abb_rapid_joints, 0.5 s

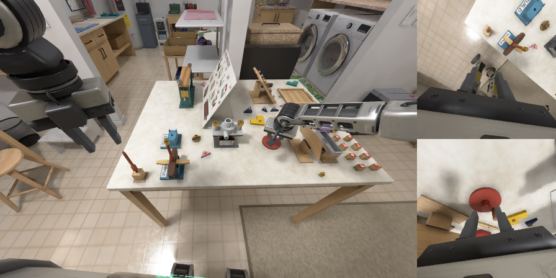R joints 85 35 -117 76 -115 52 -100, 585 -264 64, 39 -16 -91, 38 92 0, 38. L joints 103 69 -81 133 108 -102 -83, 302 243 314, 0 0 -100, 50 -86 0, 41. Torso joints 472. Base. Head 4 48. Camera 119 5 543, 67 5 -74, 7 -100 0
T_ROB_R: MoveAbsJ [85.2,35.3,-117.0,76.2,-115.1,52.0,-100.3], vmax, fine, tool0;
T_ROB_R: g_MoveTo 38.4;
T_ROB_L: MoveAbsJ [103.0,68.9,-81.1,133.0,108.0,-101.8,-83.4], vmax, fine, tool0;
T_ROB_L: g_MoveTo 40.8;
Set_torso [471.7];
Set_base [0.0,0.0,0.0];
Set_head [4.1,48.0];

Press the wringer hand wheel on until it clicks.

T_ROB_R: MoveAbsJ [79.4,31.1,-116.7,65.0,-113.6,46.8,-104.4], vmax, fine, tool0;
Set_base [-0.1,0.0,0.0];
